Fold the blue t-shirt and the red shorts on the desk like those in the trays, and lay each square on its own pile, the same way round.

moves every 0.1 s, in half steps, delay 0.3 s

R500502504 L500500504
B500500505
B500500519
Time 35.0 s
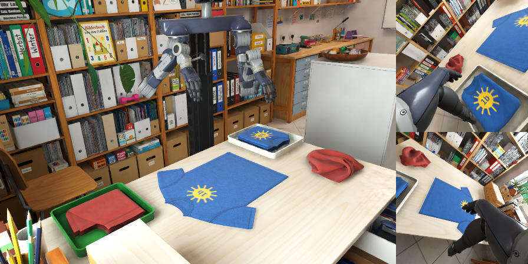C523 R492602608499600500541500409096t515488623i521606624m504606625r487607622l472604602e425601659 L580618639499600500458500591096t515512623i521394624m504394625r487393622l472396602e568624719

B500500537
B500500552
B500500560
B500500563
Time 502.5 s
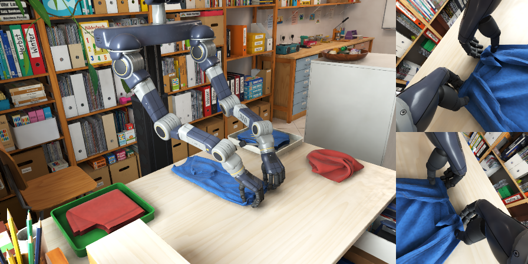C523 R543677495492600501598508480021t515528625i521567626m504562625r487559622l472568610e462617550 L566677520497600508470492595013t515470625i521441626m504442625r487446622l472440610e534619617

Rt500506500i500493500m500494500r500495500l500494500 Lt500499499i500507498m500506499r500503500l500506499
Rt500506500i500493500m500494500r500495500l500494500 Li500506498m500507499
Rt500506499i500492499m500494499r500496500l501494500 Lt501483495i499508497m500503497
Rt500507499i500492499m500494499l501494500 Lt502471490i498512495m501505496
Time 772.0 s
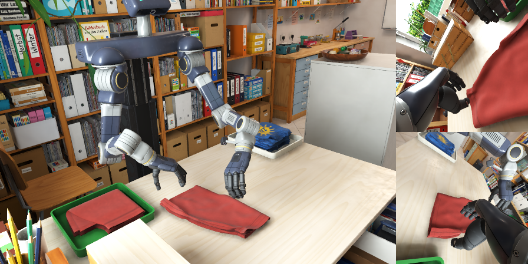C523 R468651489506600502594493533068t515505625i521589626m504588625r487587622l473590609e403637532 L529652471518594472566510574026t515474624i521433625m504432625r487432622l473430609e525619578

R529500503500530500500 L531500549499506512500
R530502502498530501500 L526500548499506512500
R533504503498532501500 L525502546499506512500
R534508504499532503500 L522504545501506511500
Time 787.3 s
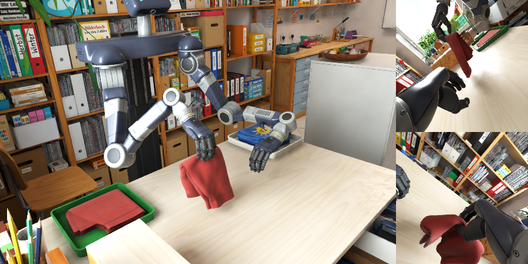C523 R504623489512598487565483426003t516540623i522558626m504557626r487552622l472552609e421628505 L553655520472593475570537561026t515474624i521433625m504432625r487432622l473430609e532622597

hold
hold
hold
hold
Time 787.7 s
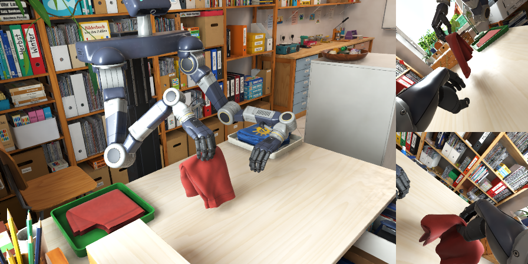C523 R504623489512598487565483426003t516540623i522558626m504557626r487552622l472552609e421628505 L553655520472593475570537561026t515474624i521433625m504432625r487432622l473430609e532622597

hold
hold
hold
hold
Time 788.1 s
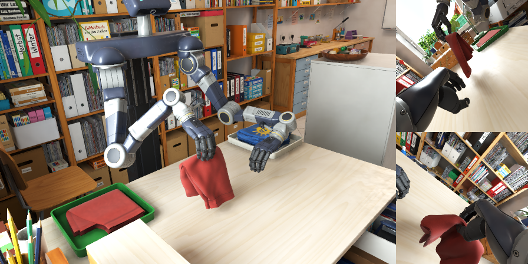C523 R504623489512598487565483426003t516540623i522558626m504557626r487552622l472552609e421628505 L553655520472593475570537561026t515474624i521433625m504432625r487432622l473430609e532622597

hold
hold
hold
hold
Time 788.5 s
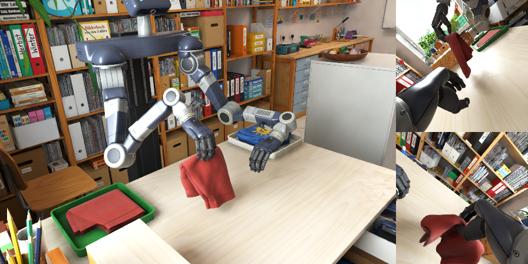C523 R504623489512598487565483426003t516540623i522558626m504557626r487552622l472552609e421628505 L553655520472593475570537561026t515474624i521433625m504432625r487432622l473430609e532622597

hold
hold
hold
hold
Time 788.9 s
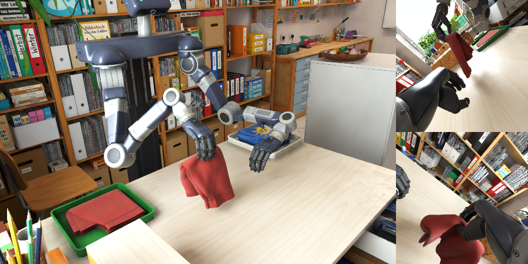C523 R504623489512598487565483426003t516540623i522558626m504557626r487552622l472552609e421628505 L553655520472593475570537561026t515474624i521433625m504432625r487432622l473430609e532622597

hold
hold
hold
hold
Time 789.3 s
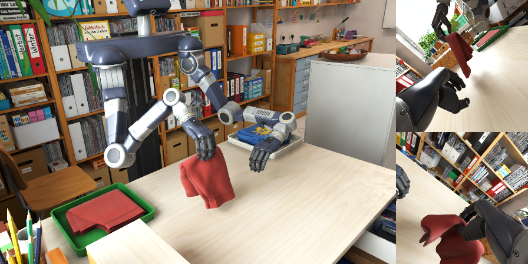C523 R504623489512598487565483426003t516540623i522558626m504557626r487552622l472552609e421628505 L553655520472593475570537561026t515474624i521433625m504432625r487432622l473430609e532622597

hold
hold
hold
hold
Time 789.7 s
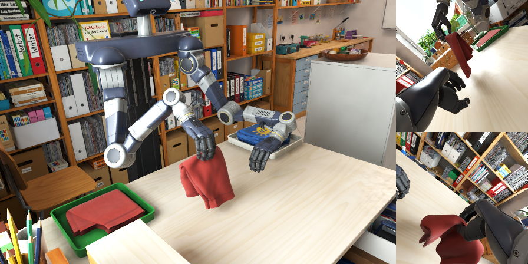C523 R504623489512598487565483426003t516540623i522558626m504557626r487552622l472552609e421628505 L553655520472593475570537561026t515474624i521433625m504432625r487432622l473430609e532622597

hold
hold
hold
R498494501 L498496501
R498482501e500482496 L498484501e505482502
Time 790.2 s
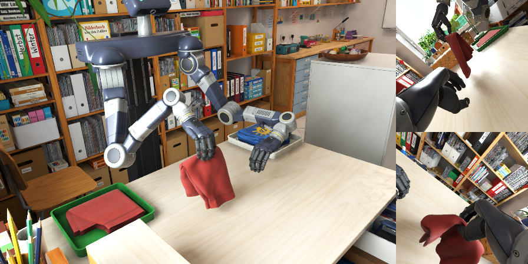C523 R504623489512598487565483426003t516540623i522558626m504557626r487552622l472552609e421628505 L553655520472593475570537561026t515474624i521433625m504432625r487432622l473430609e532622597

R498466501e498466496 L498466501e505464502
R496456502e499456498 L498456501e504454500
R496458502e498458501 L496460502e502456499
R498468501e500468500 L499470503e502466499
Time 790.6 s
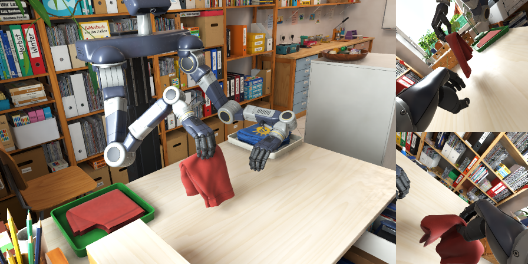C523 R504622488512599487565483426003t516540623i522558626m504557626r487552622l472552609e421626504 L553654520472593475570537561026t515474624i521433625m504432625r487432622l473430609e533621597

Re500486500 L499486503e503482496
L498496501
hold
hold
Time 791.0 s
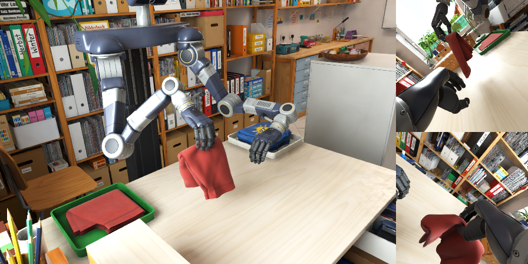C523 R503613488512598487565483426003t516540623i522558626m504557626r487552622l472552609e421618504 L553646520472593475570537561026t515474624i521433625m504432625r487432622l473430609e533612597

hold
hold
hold
hold
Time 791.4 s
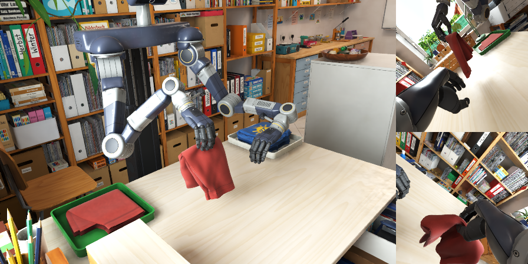C523 R504613488512599487565483426003t516540623i522558626m504557626r487552622l472552609e421618504 L553646520472593475570537561026t515474624i521433625m504432625r487432622l473430609e533612597

hold
B497496500
B490487500
L496496500500500500500 B482477500
